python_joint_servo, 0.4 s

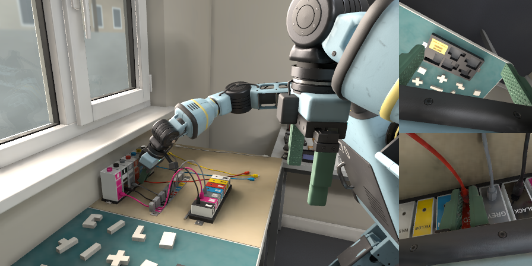R joints 113 19 -107 59 -111 59 -113, 724 -196 39, 44 -13 -89, 28 96 -1, 11. L joints 157 76 -92 126 -60 112 -124, 330 350 340, 1 0 -100, 0 100 0, 110. Torso joints 398. Base. Camera 453 742 526, 7 -95 -31, -100 -8 1
right.servo_j([1.972, 0.332, -1.864, 1.030, -1.930, 1.030, -1.976])
right.gripper.move(0.011)
left.servo_j([2.732, 1.321, -1.609, 2.199, -1.047, 1.954, -2.159])
left.gripper.move(0.110)
torso.move(0.398)
base.move(0.000, 0.000, 0.000)

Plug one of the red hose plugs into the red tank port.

right.servo_j([1.965, 0.313, -1.856, 0.977, -1.913, 1.026, -2.016])
right.gripper.move(0.000)
left.servo_j([2.731, 1.319, -1.610, 2.197, -1.048, 1.953, -2.160])
